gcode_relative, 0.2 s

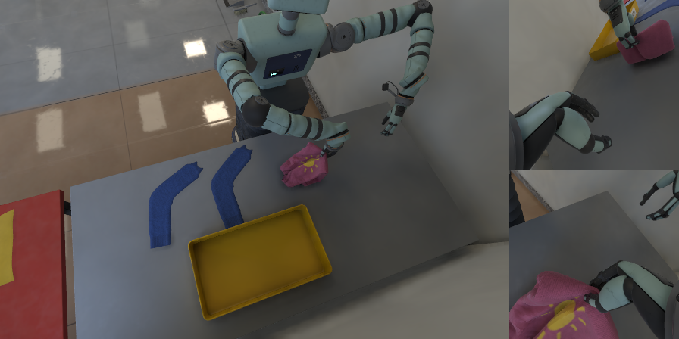R 474 54 125, 0 -39 -92, 1 92 -39, 0, tips 14 36 103, 18 47 105, 4 46 104. L 449 335 173, 0 0 -100, -87 50 0, 37, tips 13 -14 104, 18 -64 105, 3 -64 105. Base. Camera 788 -390 998, -36 16 -92, 31 95 4

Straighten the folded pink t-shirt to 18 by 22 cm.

T1 G91 G1 X-1.1 Y13.9 Z-13.7 A-1.3 B-0.2 C0.0 S0.0
T2 G91 G1 X0.0 Y0.0 Z0.0 A0.0 B0.0 C0.0 S36.7
